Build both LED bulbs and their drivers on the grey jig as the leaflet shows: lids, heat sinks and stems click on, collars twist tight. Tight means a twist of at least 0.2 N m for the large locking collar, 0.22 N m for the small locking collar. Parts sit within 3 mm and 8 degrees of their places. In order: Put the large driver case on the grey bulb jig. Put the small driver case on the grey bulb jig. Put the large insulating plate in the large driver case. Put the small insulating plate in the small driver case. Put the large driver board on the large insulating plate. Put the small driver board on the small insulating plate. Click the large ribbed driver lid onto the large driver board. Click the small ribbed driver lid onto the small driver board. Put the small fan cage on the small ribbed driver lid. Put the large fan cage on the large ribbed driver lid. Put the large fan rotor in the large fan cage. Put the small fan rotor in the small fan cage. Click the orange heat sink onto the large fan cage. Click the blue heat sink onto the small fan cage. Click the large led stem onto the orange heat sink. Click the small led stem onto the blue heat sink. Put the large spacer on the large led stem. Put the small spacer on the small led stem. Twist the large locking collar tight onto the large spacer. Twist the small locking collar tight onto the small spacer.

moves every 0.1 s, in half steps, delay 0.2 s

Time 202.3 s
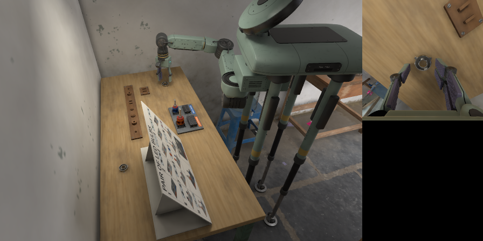C540 R471681565500600500408500538058e560634565

R500514500
R500508500
hold
hold
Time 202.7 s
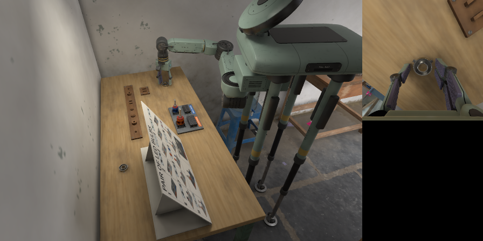C540 R471686565500600500407500538058e560637566

R500500500500500500475
hold
hold
hold
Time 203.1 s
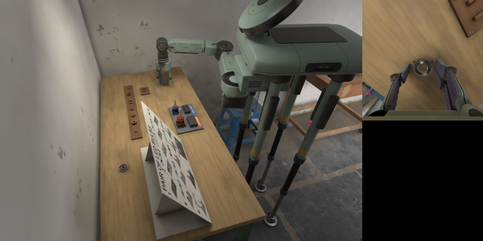C540 R471686565500600500408500538057e561637566

hold
hold
hold
hold
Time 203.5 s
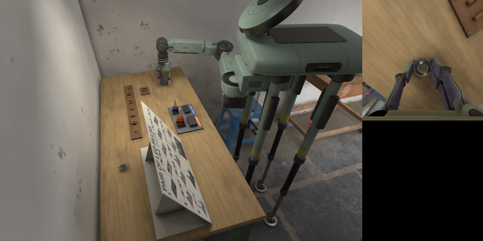C540 R471686565500600500407500538044e561637566

hold
hold
R500484498
R502466490500498500500
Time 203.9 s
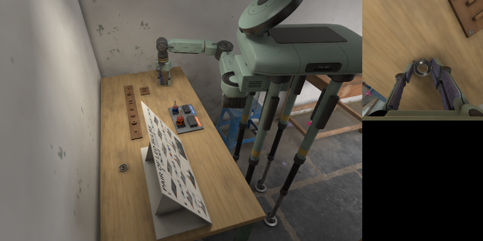C540 R471686565500600500407500538043e561637566

R510448464500496500500
R518440436500496500500
R524440410500494500500
R526446394500494498500
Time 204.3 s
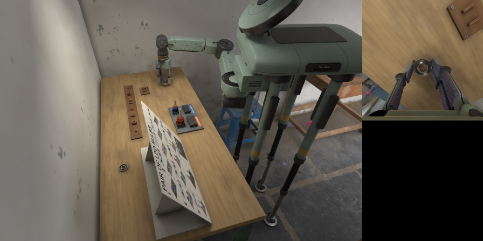C540 R472680562500600500407500537043e561634565

R528454388500494498500
R528460384498492500500
R530464382498492500500
R530466380498494498500
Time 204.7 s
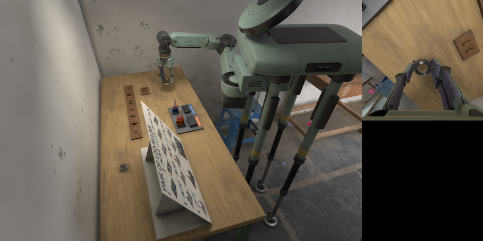C540 R477669542500600501406499533043e563626562

R530470378498494498500e468486494
R530470376498492500500e456492496
R530474380498492500500e444496494
R530474378498494498500e432490488
